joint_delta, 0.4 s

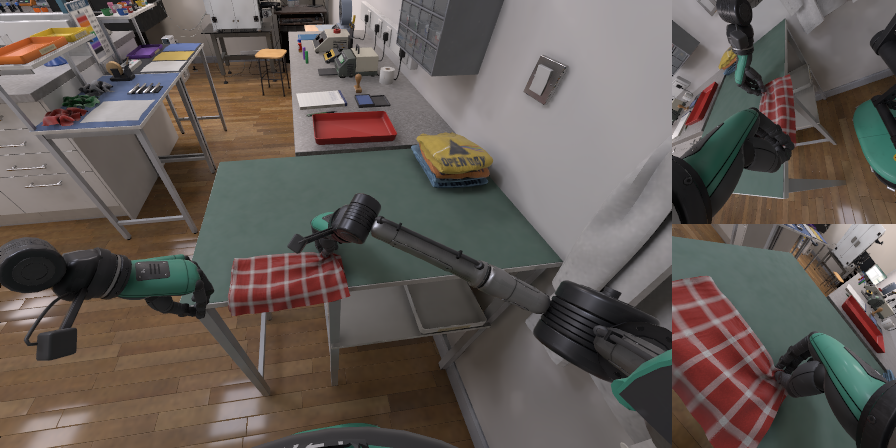R joints 38 31 -56 105 25 -70 39, 479 -43 922, 0 -1 -100, 94 34 -1, 0, tips 16 44 123, 21 57 126, 4 55 125, -13 50 122, -27 51 110. L joints 21 80 -38 128 91 -49 -34, 338 199 977, 0 0 -100, -36 93 0, 0, tips 14 -44 123, 22 -51 126, 4 -50 126, -13 -51 122, -27 -53 109. Torso joints 365. Base. Head -8 45. Camera 92 -11 1423, 68 -10 -72, -14 -99 0

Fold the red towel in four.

R489466505494422439601500t499504497i499494496m500500499r500505500l500506500 Lt501498499i499502500m500500500r500500500l500500500 B500500500
